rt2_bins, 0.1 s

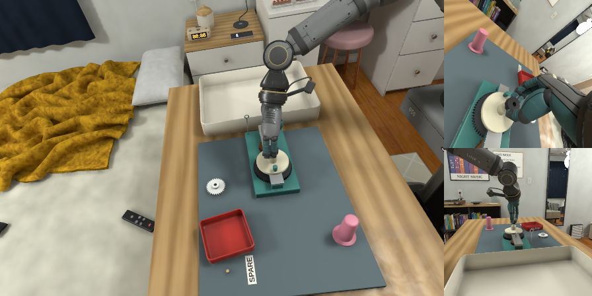R 582 52 116, 0 -1 -100, 41 91 -1, 22, tips 12 21 104, 21 56 105, 5 56 105. Base. Camera 669 484 634, 6 -66 -75, -99 7 -14

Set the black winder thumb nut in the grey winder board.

0 128 128 128 128 128 160 232 128 127 128 128 129 128 128 129 128 128 128 128
